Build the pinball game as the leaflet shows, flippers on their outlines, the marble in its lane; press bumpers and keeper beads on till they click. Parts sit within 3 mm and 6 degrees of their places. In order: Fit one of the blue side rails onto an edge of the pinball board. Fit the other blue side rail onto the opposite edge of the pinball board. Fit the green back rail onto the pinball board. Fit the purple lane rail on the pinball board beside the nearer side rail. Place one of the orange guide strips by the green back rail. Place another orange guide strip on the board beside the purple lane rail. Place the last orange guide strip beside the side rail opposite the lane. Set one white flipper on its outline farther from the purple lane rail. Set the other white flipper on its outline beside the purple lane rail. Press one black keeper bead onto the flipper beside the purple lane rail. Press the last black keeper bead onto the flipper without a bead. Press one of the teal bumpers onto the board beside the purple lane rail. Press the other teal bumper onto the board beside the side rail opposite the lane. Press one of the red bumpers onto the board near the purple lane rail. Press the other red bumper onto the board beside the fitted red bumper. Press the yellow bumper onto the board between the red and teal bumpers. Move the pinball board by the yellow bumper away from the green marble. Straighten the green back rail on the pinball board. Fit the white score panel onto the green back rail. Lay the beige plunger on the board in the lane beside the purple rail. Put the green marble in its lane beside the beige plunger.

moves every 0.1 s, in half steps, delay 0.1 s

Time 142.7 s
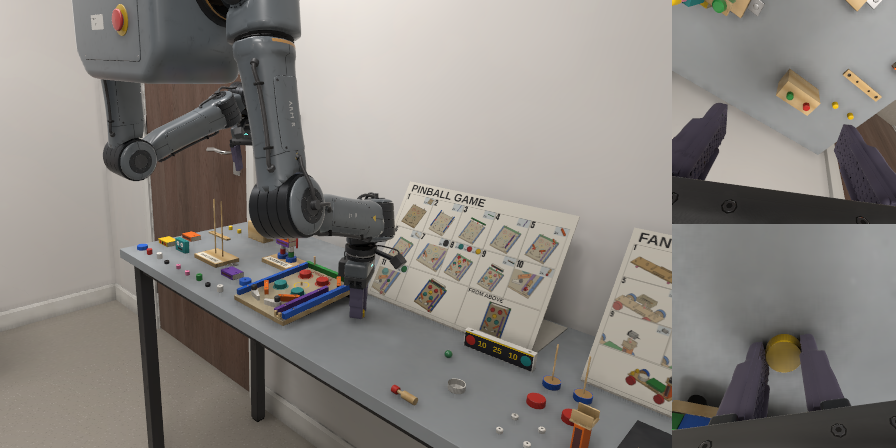C517 R517635523500600500474500403030e484554449 L444576631510597520406503533094e382556558

R495460504
R478440517500494500500
R456426532501490498500
R431438553500486496500
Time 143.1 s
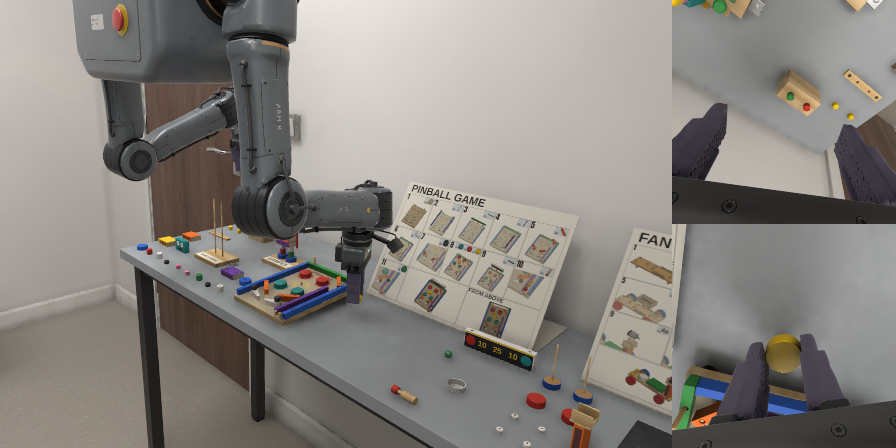C517 R514624525500600501477501403030e476555452 L445576631511597520406503533094e382556558

R411462569502480494500
R404484577503478495500
R405504575504480498500
R420522563504482498500
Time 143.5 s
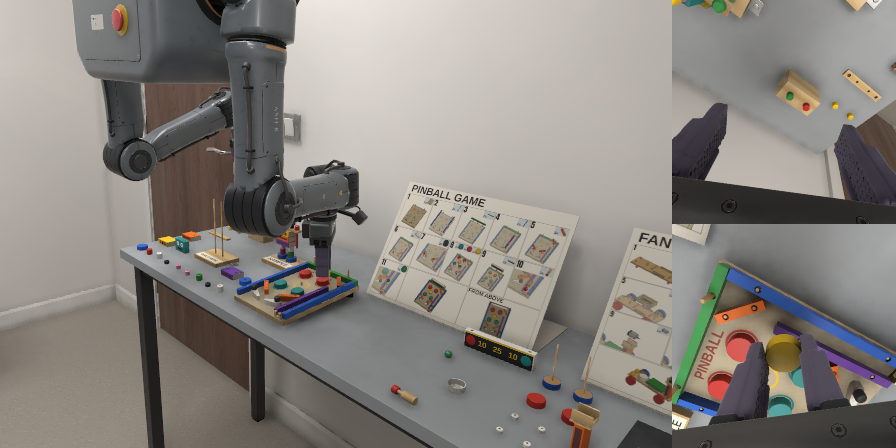C517 R494617540504600503492503400030e472556458 L444576631510597520406503533094e382556558

R441532548504486498500
R470532526502492501500
R487524509
R496516502
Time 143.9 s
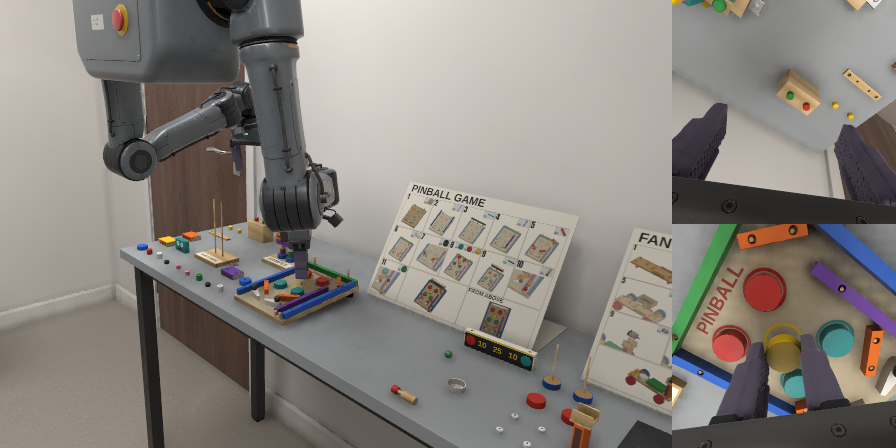C517 R484623549505600505500505400030e484555463 L444576631510597520406503533094e382556558

R500510500
hold
hold
hold
R500502500501500498500
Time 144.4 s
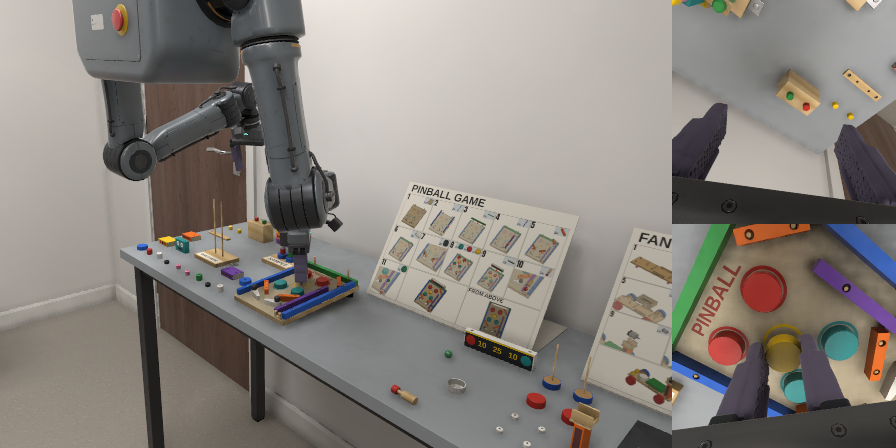C517 R484625549505600505500505400030e486555463 L444576631510597520406503533094e382556558

R499506502
R502508501
R502508501
R500510500
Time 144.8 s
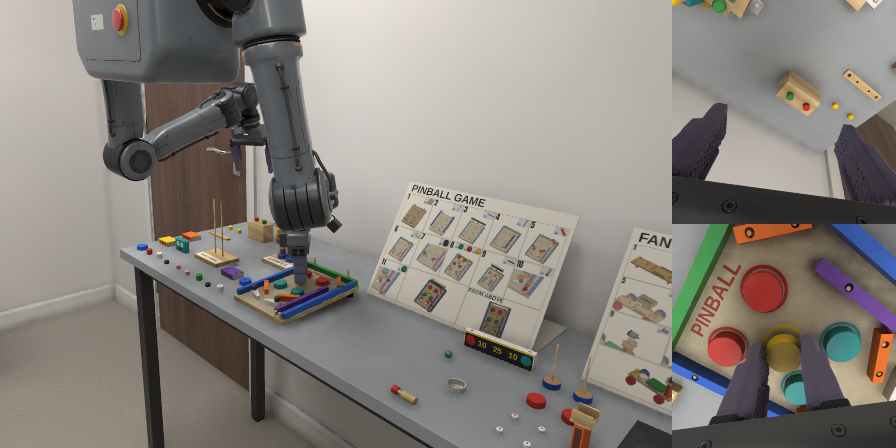C517 R484626550505600505500505400030e488555463 L444576631510597520406503533094e382556558

R500512500
R500510500
R500510500
R500510500
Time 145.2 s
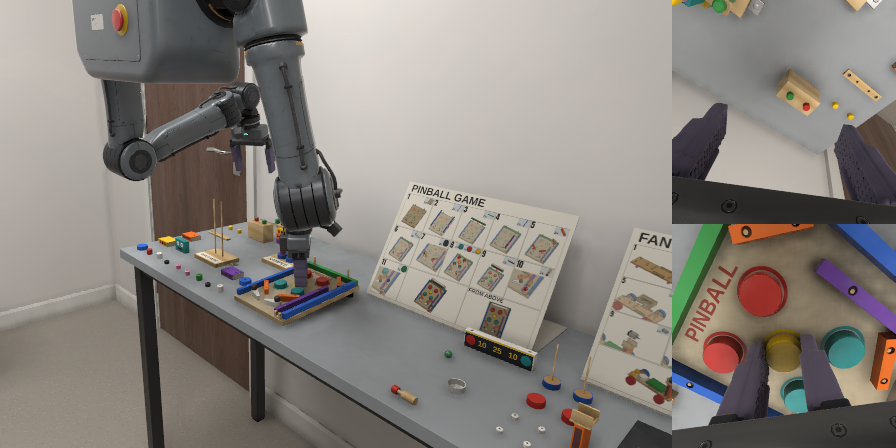C517 R484628550505600505500505400030e490554464 L444576631510597520406503533094e382556558

R500516500
R500518500
hold
R500514500
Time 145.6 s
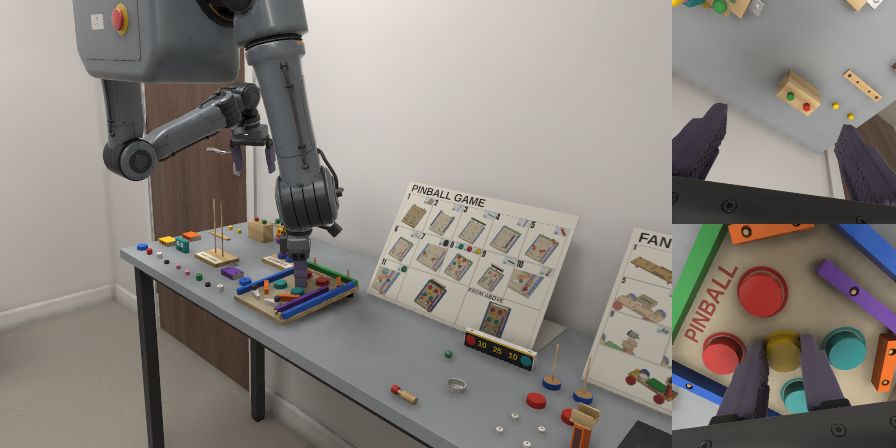C517 R484629550505600505500505400030e490554464 L445576631511597520406503533094e382556558

R500510500
R500504500
hold
hold
R500500500
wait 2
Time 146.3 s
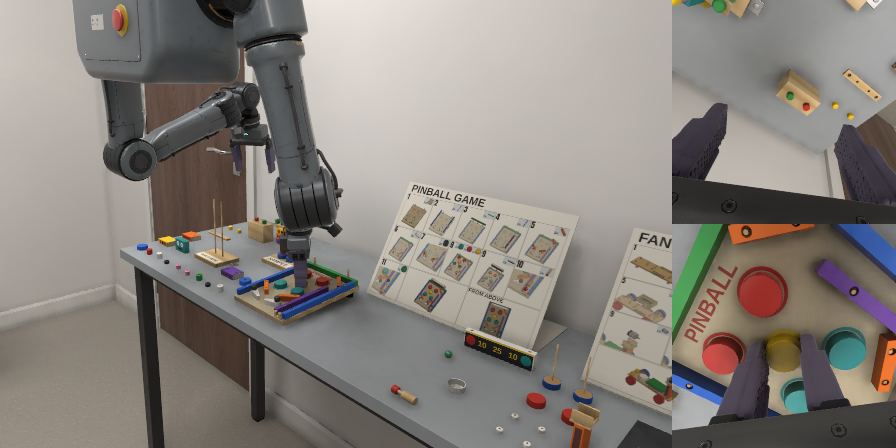C517 R484629550505600505500505400030e490554464 L444576631510597520406503533094e382556558

hold
R500500500500500500510
R500500500500500500506
hold
hold
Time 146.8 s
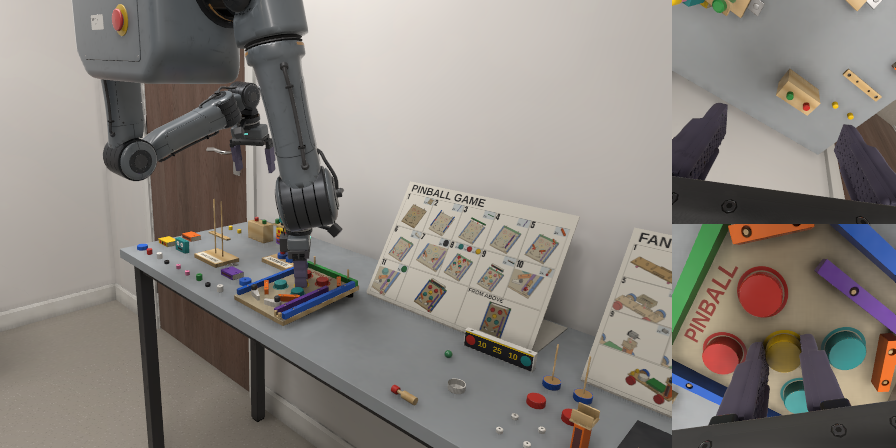C517 R484629550505600506500505400030e490554464 L444575631510597520406503533094e382556558

hold
hold
hold
R498490499
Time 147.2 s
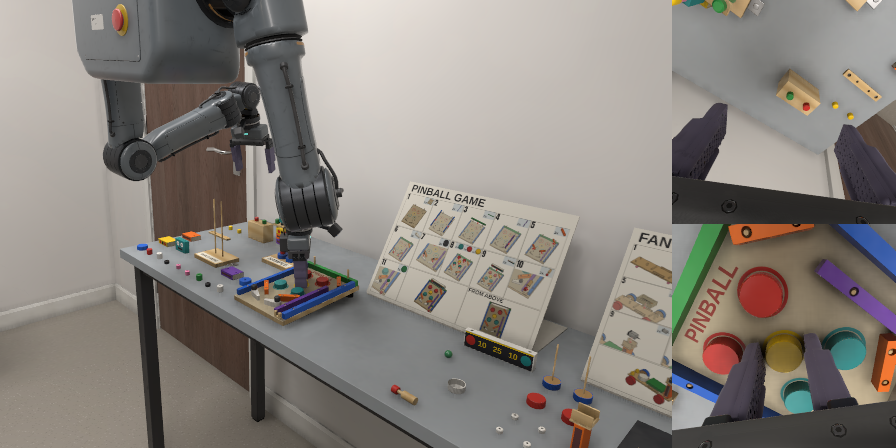C517 R484629550505600505500505400036e490554464 L444576631510597520406503533094e382556558

R500474496500500500489
R526468481499506502500
R564468458499514502500
R593472435499518502500
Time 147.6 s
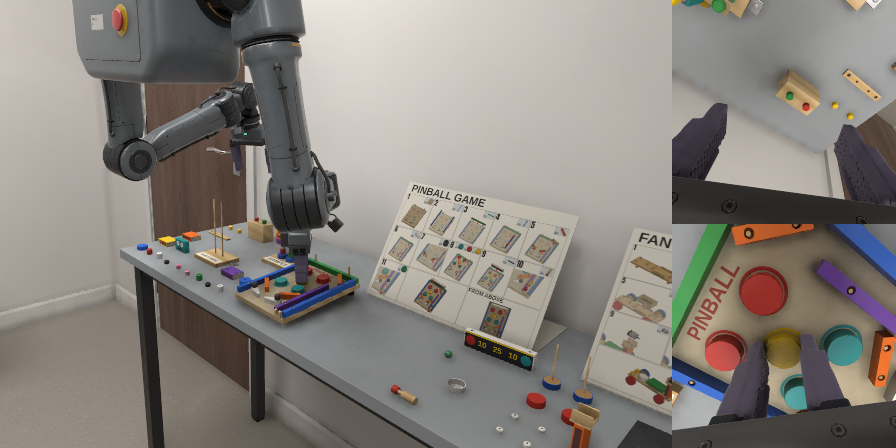C517 R486624548505600505498505400030e486555461 L444576631510597520406503533094e382556558

R604480429499520502494
R604488429499520502500
R607490428499522502500
R609492429497522501500e470504517
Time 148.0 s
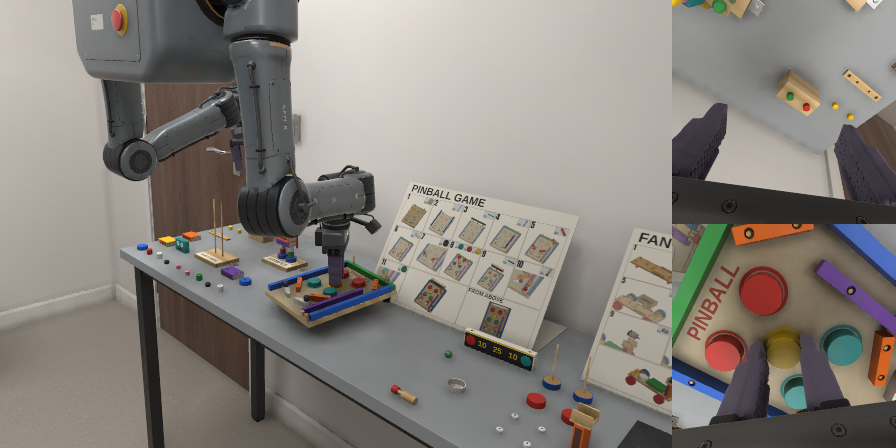C517 R508620533504600505484505401030e477556454 L444576631511597520406503533094e382556558

R609494429497522501500e477504528
R608494431498522503500e484506537
R609494429498522503500e503504540
R608494431497522501500e533500530
